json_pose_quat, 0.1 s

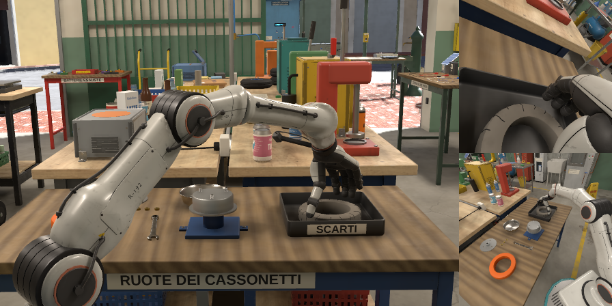R 858 -110 48, 0 0 -100, 100 6 0, 136, tips 25 -34 164, 30 170 161, 5 170 164, -17 165 162, -39 163 134. Base. Camera -445 -710 523, 80 56 -22, 57 -82 -2
{"arm": {"position": [0.858, -0.110, 0.048], "rotation": [0.001, -0.687, -0.727, -0.002], "gripper": 0.136, "thumb": [0.025, -0.034, 0.164], "index": [0.030, 0.170, 0.161], "middle": [0.005, 0.170, 0.164], "ring": [-0.017, 0.165, 0.162], "little": [-0.039, 0.163, 0.134]}, "base": [0.000, 0.000, 0.000]}

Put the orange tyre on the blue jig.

{"arm": {"position": [0.855, -0.107, 0.097], "rotation": [0.002, -0.685, -0.728, -0.002], "thumb": [0.021, -0.036, 0.163], "index": [0.030, 0.170, 0.162], "middle": [0.005, 0.171, 0.163], "ring": [-0.018, 0.170, 0.159], "little": [-0.039, 0.166, 0.131]}}
